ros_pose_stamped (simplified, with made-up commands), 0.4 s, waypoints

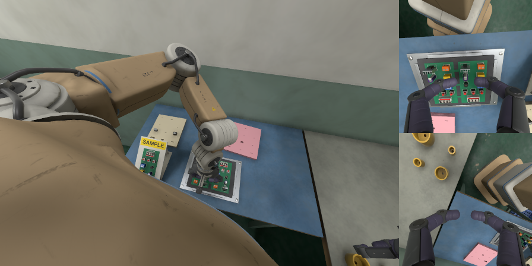R 318 -293 201, 0 0 -100, -74 67 0, 18, tips 0 -18 130, 0 17 131. L 223 144 70, 0 0 -100, -43 90 0, 28, tips 0 23 130, 0 -22 131. Base. Head 40 55. Camera 72 45 655, 44 37 -82, 64 -77 0
right_pose: {position: {x: 0.3180, y: -0.2932, z: 0.2005}, orientation: {x: 0.405, y: -0.915, z: -0.002, w: 0.002}}
right_gripper: {position: 0.0181}
right_thumb: {thumb_x: 0.0000, thumb_y: -0.0178, thumb_z: 0.1299}
right_index: {index_x: 0.0000, index_y: 0.0169, index_z: 0.1307}
left_pose: {position: {x: 0.2226, y: 0.1442, z: 0.0700}, orientation: {x: 0.218, y: -0.976, z: 0.002, w: 0.001}}
left_gripper: {position: 0.0283}
left_thumb: {thumb_x: 0.0000, thumb_y: 0.0227, thumb_z: 0.1295}
left_index: {index_x: 0.0000, index_y: -0.0222, index_z: 0.1308}
base: {forward: 0.0000, left: 0.0000, turn_left: 0.000}
head: {pan: 0.697, tilt: 0.960}

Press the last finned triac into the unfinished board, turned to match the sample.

right_pose: {position: {x: 0.3181, y: -0.2932, z: 0.2006}, orientation: {x: 0.404, y: -0.915, z: -0.002, w: 0.001}}
right_gripper: {position: 0.0180}
right_thumb: {thumb_x: 0.0000, thumb_y: -0.0176, thumb_z: 0.1300}
right_index: {index_x: 0.0000, index_y: 0.0167, index_z: 0.1303}
left_pose: {position: {x: 0.2507, y: 0.1569, z: 0.1443}, orientation: {x: 0.218, y: -0.976, z: 0.002, w: 0.000}}
left_gripper: {position: 0.0284}
left_index: {index_x: 0.0000, index_y: -0.0224, index_z: 0.1309}
head: {pan: 0.695, tilt: 0.959}
